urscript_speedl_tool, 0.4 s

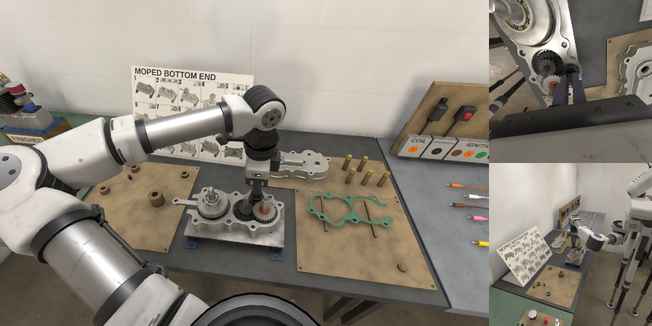R 32 437 349, 0 100 0, 13 0 99, 9. Base. Camera 1388, 0 71 70, 100 0 0

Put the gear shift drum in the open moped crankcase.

speedl(in_tool([0.000, 0.000, 0.019, 0.00, 0.00, 0.00]), a=5)
rq_move(255)
set_base([0.000, 0.000, 0.000])
